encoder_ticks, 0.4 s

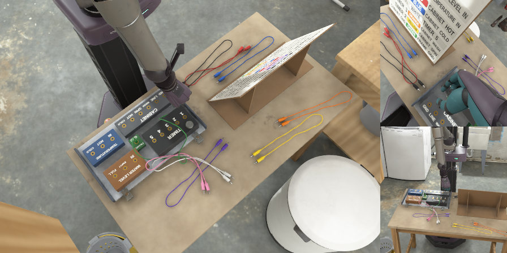R joints 14 51 12 124 54 4 -77, 342 40 116, -52 0 -85, 80 35 -49, 9, tips 15 30 124, 15 65 126, 6 44 74, -10 40 66, -21 39 60. Torso joints 867. Base. Camera 845 -233 1149, -33 21 -92, 63 77 -5
2203,2629,2179,3463,2659,2096,1174,9,15,30,124,15,65,126,6,44,74,-10,40,66,-21,39,60,867,0,0,2048

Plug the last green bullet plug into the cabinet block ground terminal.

2306,2657,2227,3425,2539,2165,996,10,15,30,124,16,65,126,6,44,74,-10,40,65,-21,39,59,867,0,0,2048
